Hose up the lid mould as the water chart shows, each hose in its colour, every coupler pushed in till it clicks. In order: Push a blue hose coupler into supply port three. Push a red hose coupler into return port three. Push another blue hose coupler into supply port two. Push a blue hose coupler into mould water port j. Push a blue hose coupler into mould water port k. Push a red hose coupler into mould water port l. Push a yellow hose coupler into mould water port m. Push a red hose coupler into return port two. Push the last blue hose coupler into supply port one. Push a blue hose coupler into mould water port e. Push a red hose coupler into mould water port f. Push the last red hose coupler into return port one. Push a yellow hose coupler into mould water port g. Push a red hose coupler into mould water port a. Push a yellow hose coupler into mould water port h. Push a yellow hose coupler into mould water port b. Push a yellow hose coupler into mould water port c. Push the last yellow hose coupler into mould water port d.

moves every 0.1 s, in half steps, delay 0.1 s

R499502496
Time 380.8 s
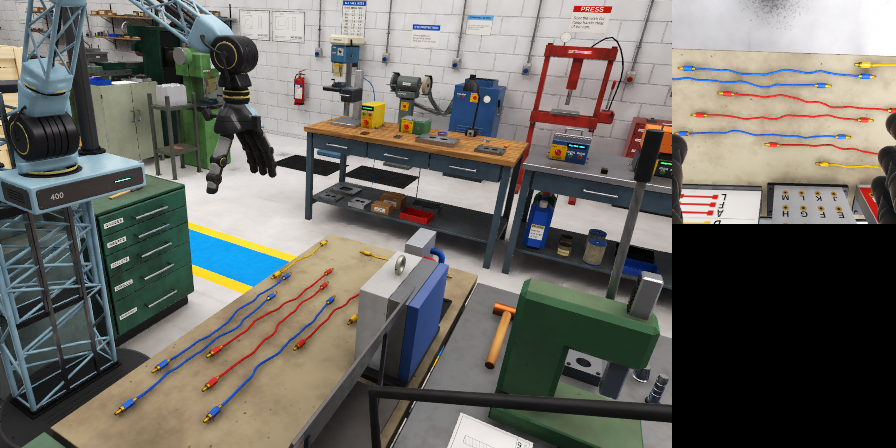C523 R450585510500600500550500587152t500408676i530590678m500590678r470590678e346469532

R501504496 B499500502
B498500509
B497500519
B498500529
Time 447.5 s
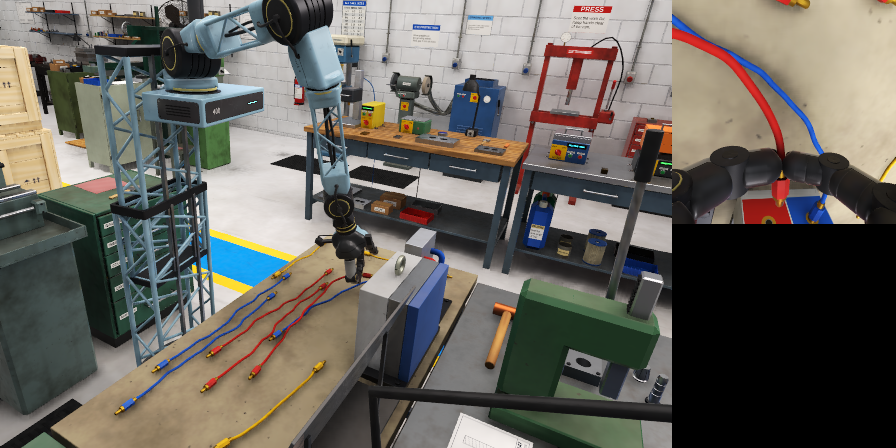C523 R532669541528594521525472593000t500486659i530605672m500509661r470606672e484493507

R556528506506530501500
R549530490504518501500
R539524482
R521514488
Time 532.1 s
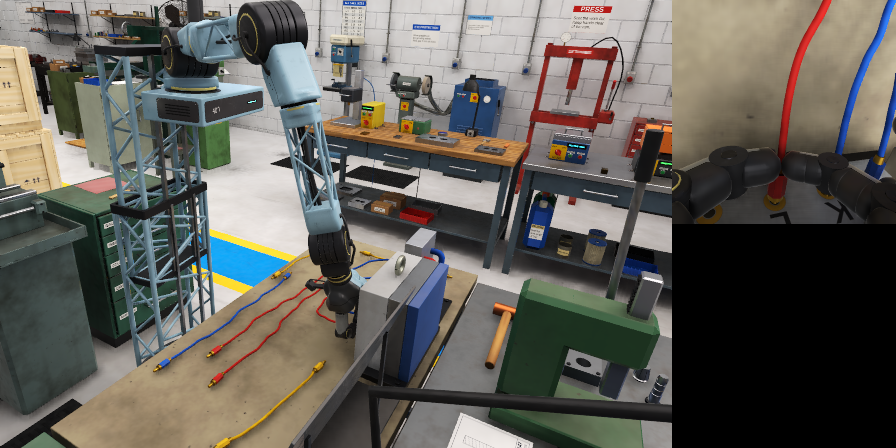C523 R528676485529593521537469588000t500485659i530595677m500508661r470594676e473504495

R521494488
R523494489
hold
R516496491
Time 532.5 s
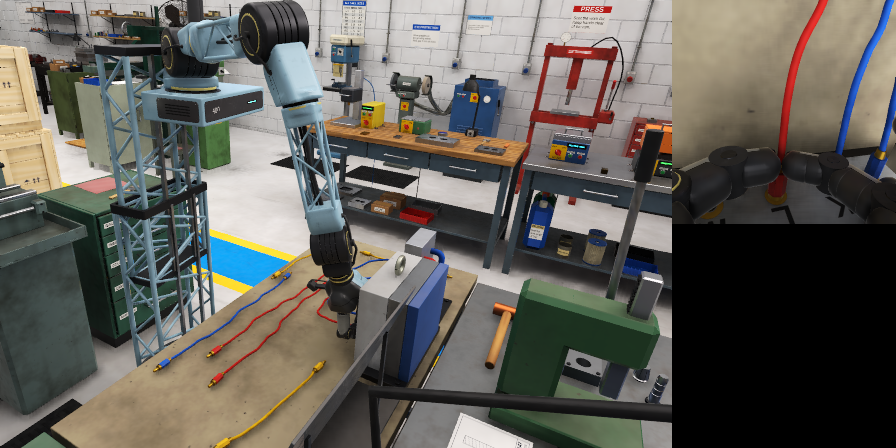C523 R529676485529593521537469587000t500485659i530595677m500508661r470594676e473504495

hold
hold
R509498498
R502500502t500511493m500484490r500501500
R499500504t500507495i500508496m500491493r500508496
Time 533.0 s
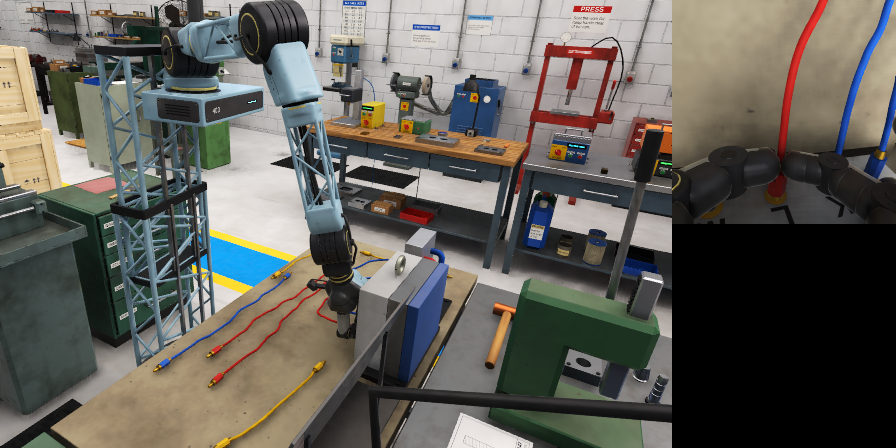C523 R529676485529594520537469588000t500485659i530595677m500508661r470594676e473504495

Rt500499497i500517491m500503497r500517491
Rt500493499i500528482m500511499r500522486
Rt500492499m500513500r500516490
Rt500492500i500512491r500515488
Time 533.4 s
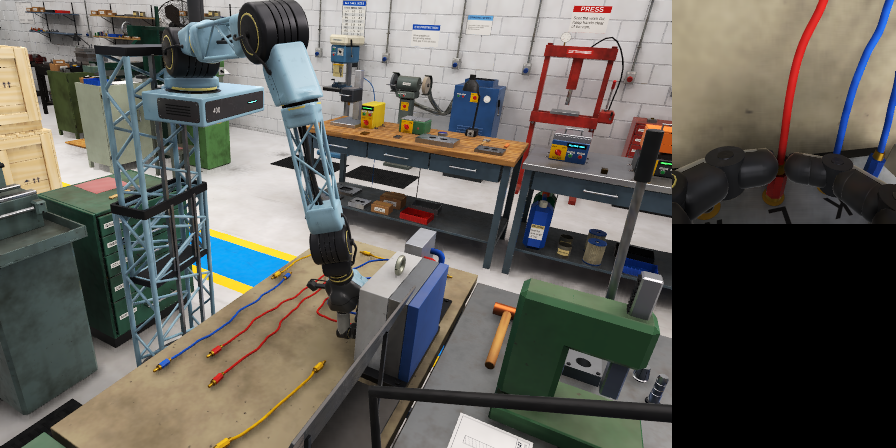C523 R529676485529593520537469588008t500482658i530615665m500513659r470612667e473504495

Rt500496500i500506495m500505501r500510492
Rt500499500m500501500
R498494500
R493472503
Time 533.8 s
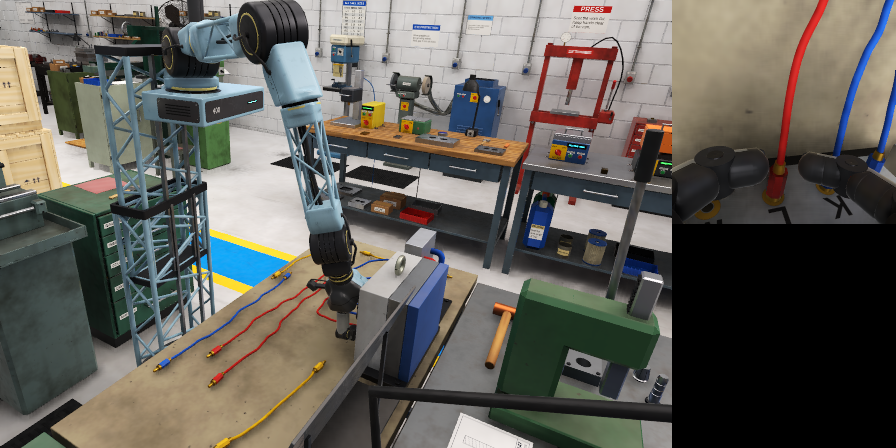C523 R529676485529593520537469588021t500477658i530623658m500521660r470624657e473504495

R487446505500496500500e485448501
R480432506498484500500
R477432501494472499500
R475442490494464499500e505444522
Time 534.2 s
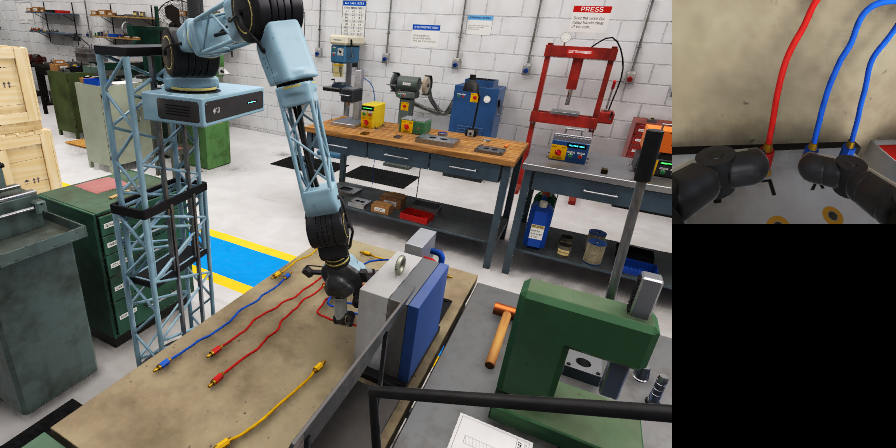C523 R525664486528594521529471591020t500477658i530623658m500521660r470624657e470494495

R474454480494462499500e510460521
R472468469495464497500e512474519
R471478463495464497500
R474486461495464497500
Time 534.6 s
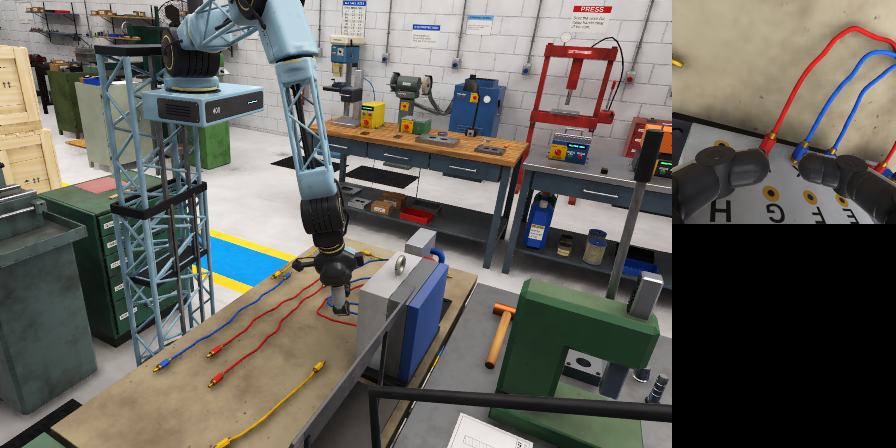C523 R519655481524594523503475597020t500477658i530623658m500521660r470624657e471484499

R474492461495464497500e503500503
R472496461495464495500e511508505
R478498462495464495500e509508504
R476500460495464495500e506514499
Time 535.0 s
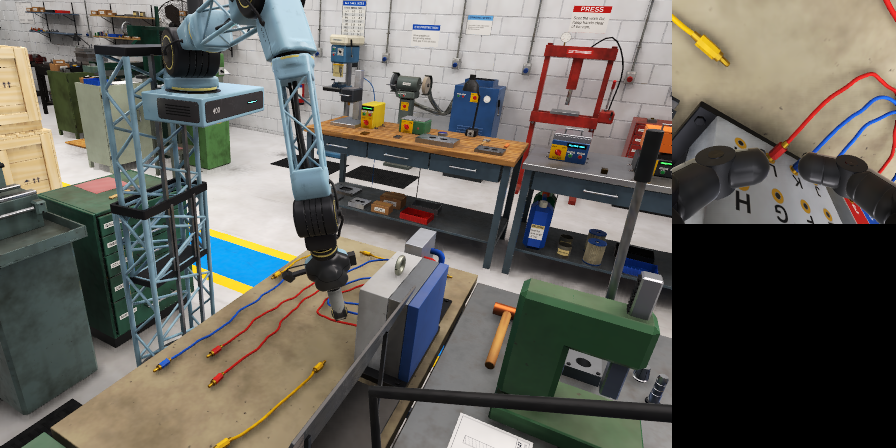C523 R513653473520595525475480595020t500477658i530623658m500521660r470624657e471484499

R475500457495464495500e506514499
R476500460495466493500e497514493
R478502462495466493500e498518491
R474506459497464493500e500524492
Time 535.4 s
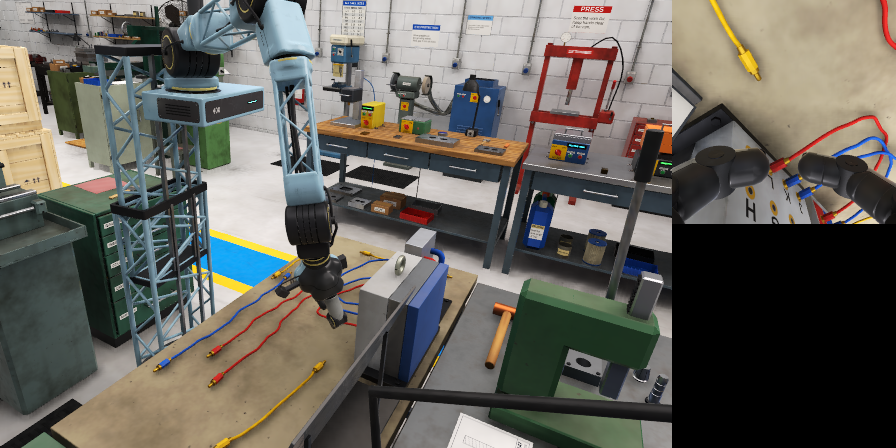C523 R508653464517595527449485585020t500477658i530623658m500521660r470624657e471487498

R475508457498464491500e502528492
R475512457498466491500e502532492
R476520460498466491500e495538487
R481534467498464491500e501552488
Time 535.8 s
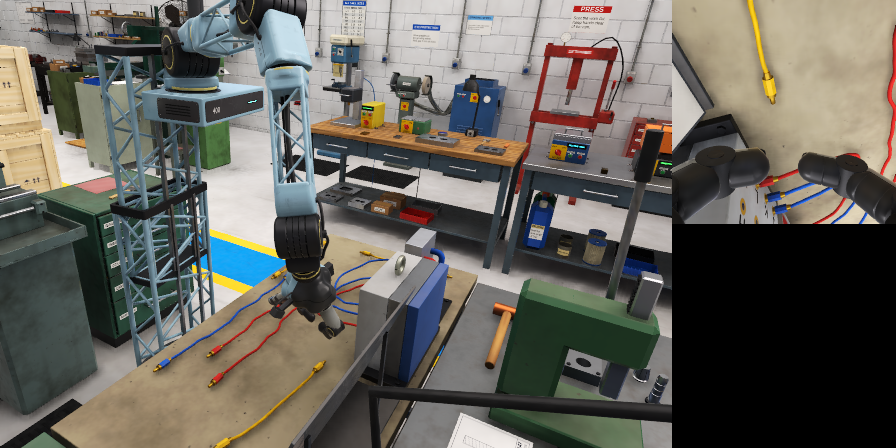C523 R503655455514594530427490568020t500477658i530623658m500521660r470624657e472494497

R485550476499466494500e504562491
R496560491499472494500e502564490
R500558502499480494500e507556497
R501536504
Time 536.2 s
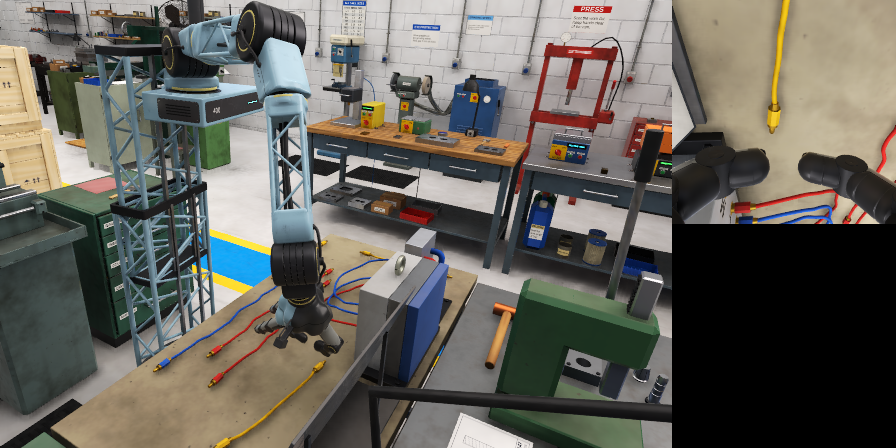C523 R500666451511594533413494548020t500477658i530623658m500521660r470624657e472507494

R502512502498498500500
hold
hold
R505510505500516500500t500499500m500501500
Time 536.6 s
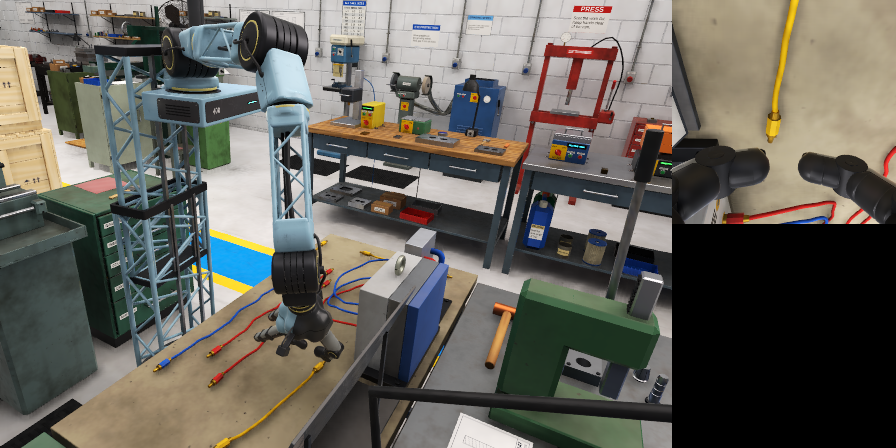C523 R500669451511594533411495546020t500477658i530623658m500521660r470624657e473511494

R512524509500528500500t500497500m500503500
R512526511500532500500
R510522508500534500500t500498500m500502500
R509522506500534500500
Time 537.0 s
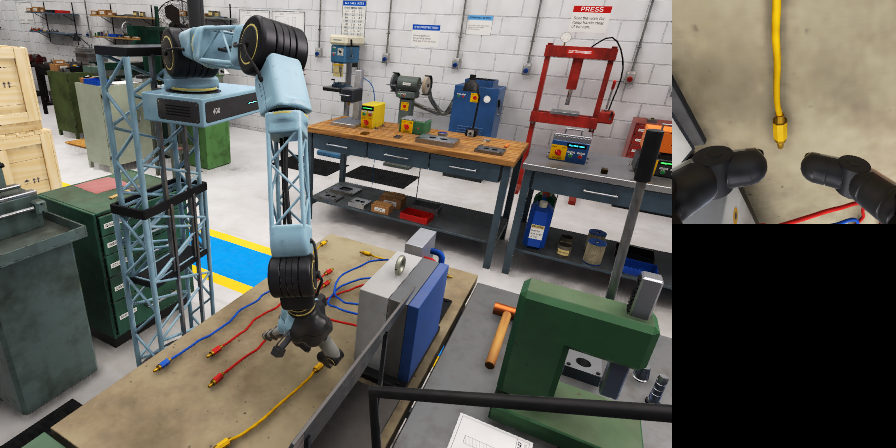C523 R503674453517594530422494563025t500475658i530623658m500523660r470624657e473513494

R508524508500532500500
R507528506498530500500
R505532503498526500500
R502534502500516500500e490524492
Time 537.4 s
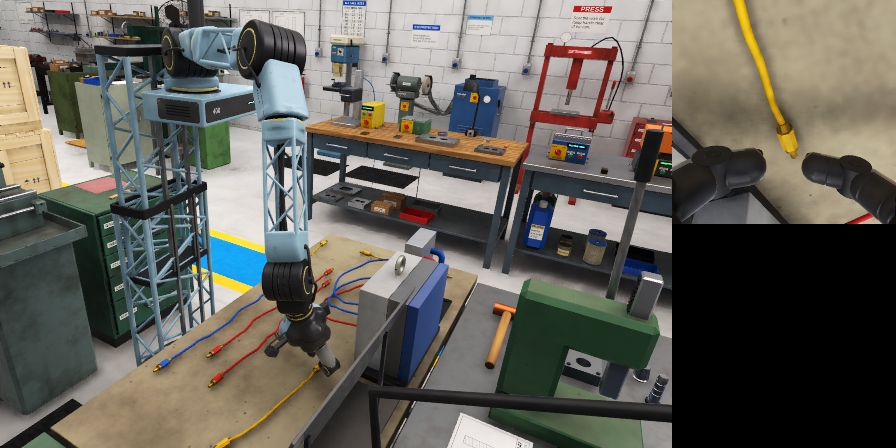C523 R504680454524594525439495579025t500475658i530623658m500523660r470624657e472515493

R500532502500504500500t500501500m500499500
R495518503498490500500
R492504507498478500500
R490500506500472500500m500499500
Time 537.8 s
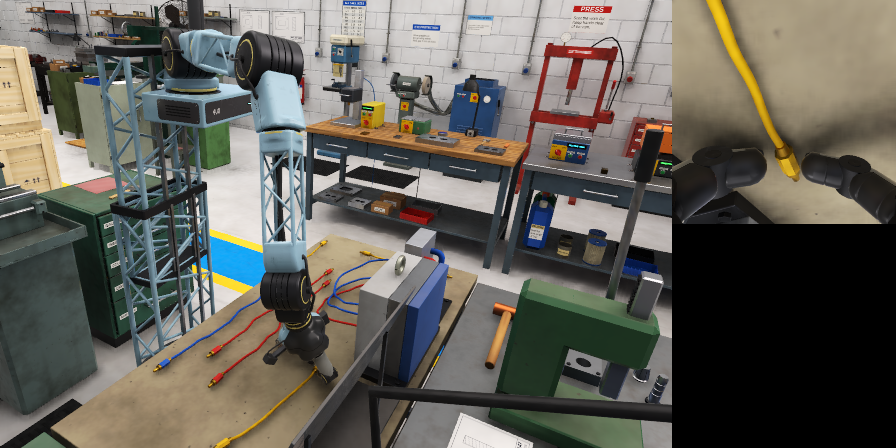C523 R504685455524594525439495579024t500475658i530623658m500523660r470624657e471519492

R490500506500472500500t500501500m500498500
R491500504500472500500i500501499m500498499
R493498505500472500500t500504498i500498501m500494497r500495504
R493498505500472500500t500500501i500501499m500499500r500501500
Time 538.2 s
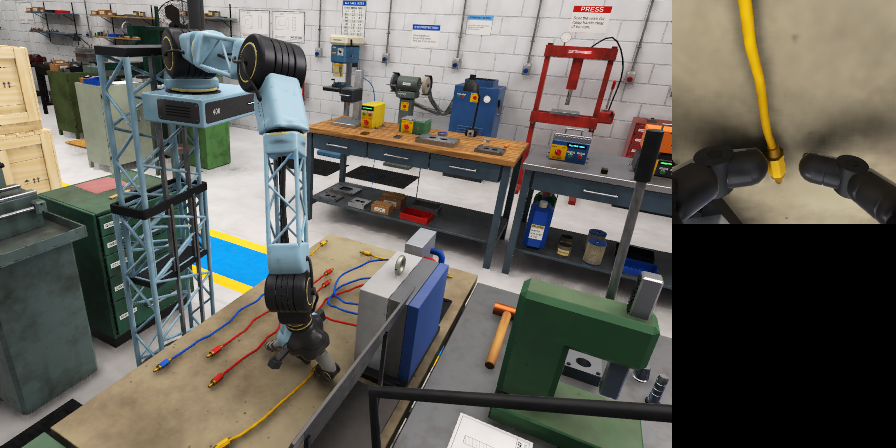C523 R502685456518594529423495564022t500476658i530623658m500521660r470624657e472521493

R493500503500472500500t500502499i500501499m500496499r500498502
R495500503502474500500t500500501m500502502r500503498
R496500501502476500500i500505496
R493502492500484500500e497508495
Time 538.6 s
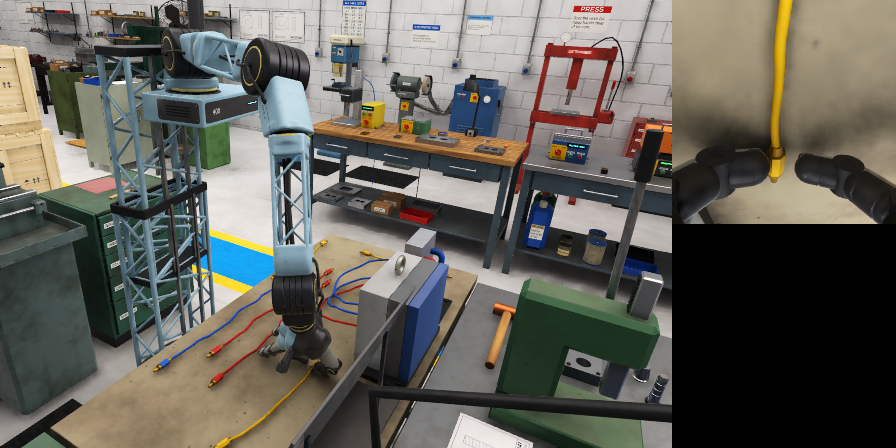C523 R501685457512594533412495547018t500477658i530621661m500519659r470624658e474523494

R491502486
R493504486
R498508491
R499508496
